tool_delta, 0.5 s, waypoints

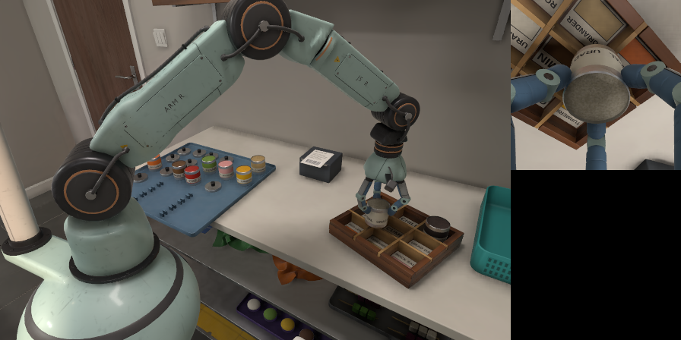R 281 487 646, 0 100 0, -74 0 67, 46, tips 0 -31 146, 27 16 146, -27 16 146. Base. Camera 605, -3 49 87, 100 6 0

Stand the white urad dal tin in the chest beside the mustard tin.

R482400508500500498486t500528487i465479478m534480478 B500500500
